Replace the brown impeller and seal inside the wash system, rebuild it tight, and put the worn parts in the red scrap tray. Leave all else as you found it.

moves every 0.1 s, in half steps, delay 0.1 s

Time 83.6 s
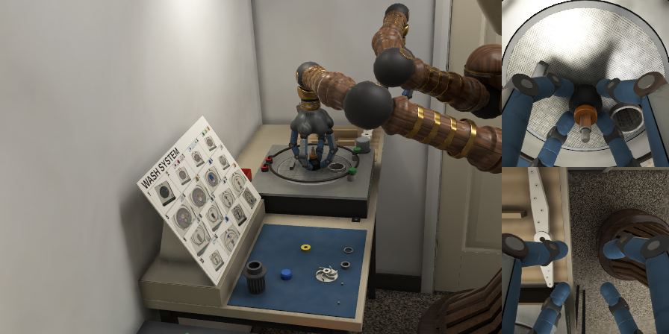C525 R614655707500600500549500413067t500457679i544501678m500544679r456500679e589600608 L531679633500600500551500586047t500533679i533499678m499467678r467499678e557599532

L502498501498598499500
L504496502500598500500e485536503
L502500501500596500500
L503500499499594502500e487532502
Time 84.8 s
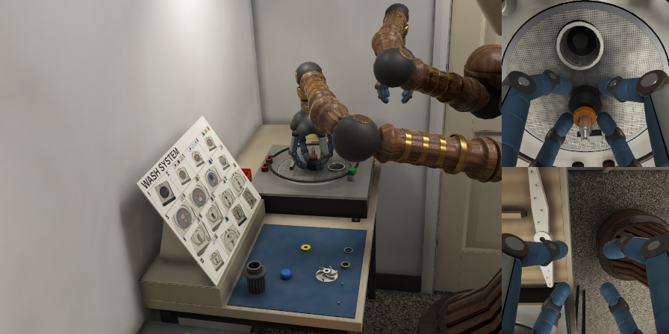C525 R614655707500600500549500413067t500457679i544501678m500544679r456500679e589600608 L532679633501600500541500409054t500537679i537500678m499463678r464500679e549618531

L503500499500594500500
L500498500500594500500e494524503
L502500501500594500500
L502498501499594502500e494520506
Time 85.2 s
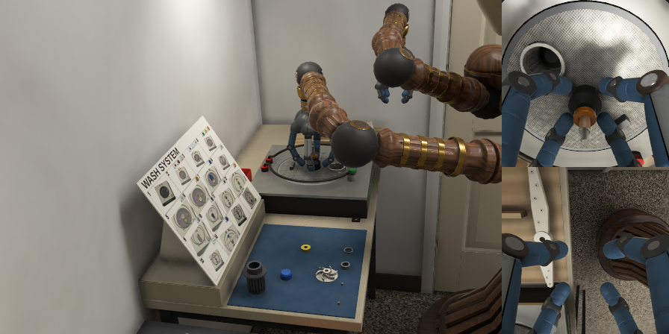C525 R614656707500600500549500413067t500457679i544501678m500544679r456500679e589600608 L531679633500600500471500404054t500537679i537500678m500463678r464500679e548622531

L503498499499594502500
L504498500500594500500e495520504
L502500501500588500500
L502500501500554500500
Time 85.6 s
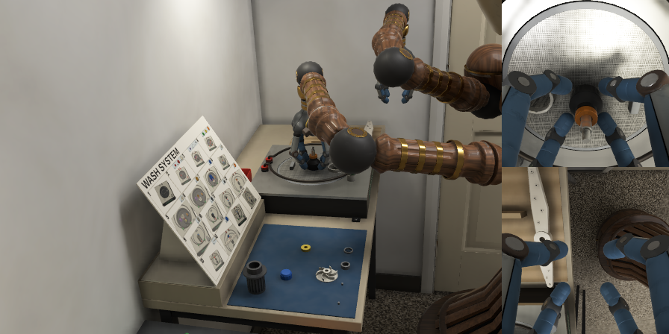C525 R614656707500600500549500413067t500457679i544501678m500544679r456500679e589600608 L532678633500600500410500455054t500537679i537500678m500463678r464500679e547626532

L503498499500518500500
hold
hold
L502498501499498502500t500498500i498500500m501502500r503500500
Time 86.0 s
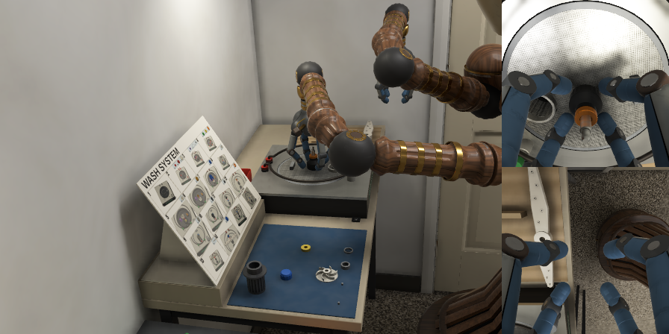C525 R614655707500600500549500413067t500457679i544501678m500544679r456500679e589600608 L531678633500600500404500470054t500537679i537500678m499463678r464500679e547628532

L502500501499496502500t500495500i496500500m501504500r505500500
L502500501500492500500r505500500
L503498499500490500500t500495500i496500500m500504500r506500499
L503498499500484500500t500495500i496500500m500504500r505500499e501494503
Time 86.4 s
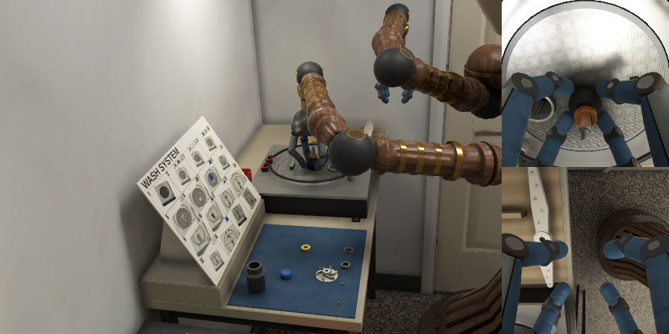C525 R614655707500600500549500413067t500457679i544501678m500544679r456500679e589600608 L531679633500600500406500466046t500532679i534500678m500467678r468500679e547627532

L502498501500474500500i496500500m500504500r505500500
L502498501500446500500t500501500i496500500m500504500r499500500
L503498499500418500500t500497499i498500499m500502499r503501499e504486497
L503500499500406500500t500488495i486500494m499513494r515501493
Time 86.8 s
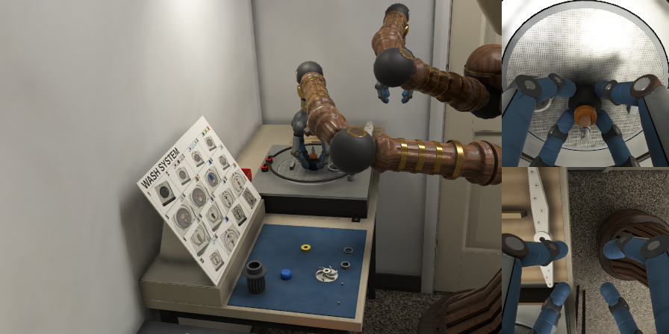C525 R614656707500600500549500413067t500457679i544501678m500544679r456500679e589600608 L531678633500600500421500438041t500531679i531501679m501470679r470499679e547626532

L503498499500406500500t500480490i476499487m499524487r527501486e504482500
L503498499500406500500t500477488i470500483m500530483r532501482
L504498502500404500500e505480498
L502498501502404501500i472500484r531501482
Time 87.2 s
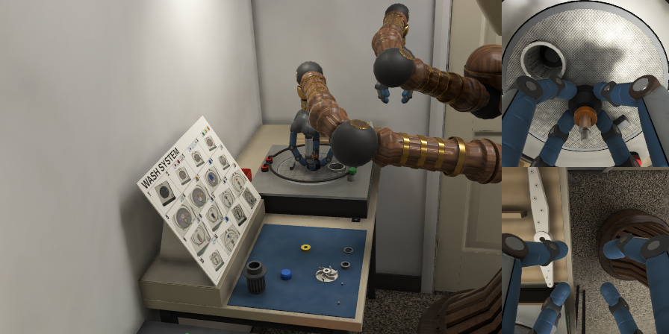C525 R614656707500600500549500413067t500457679i544501678m500544679r456500679e589601608 L531678633500600499482499402037t500528678i528500678m500471678r472499678e548621532

L503498499502406501500e505480498
L502498501500406500500
L502498501500406500500e507478499
L502498501502406501500
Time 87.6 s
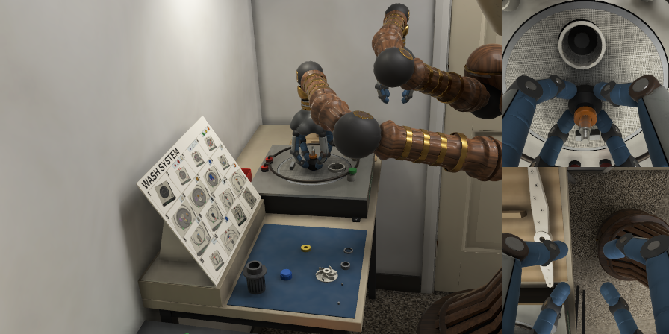C525 R614655707500600500549500413067t500457679i544501678m500544679r456500679e589600608 L531678633500600499544499410037t500528678i528500678m500471678r472499678e550616532

L502498501502404501500e509474500
L502498501503404499500
L502498501500406500500e510474503
L502498501500406500500
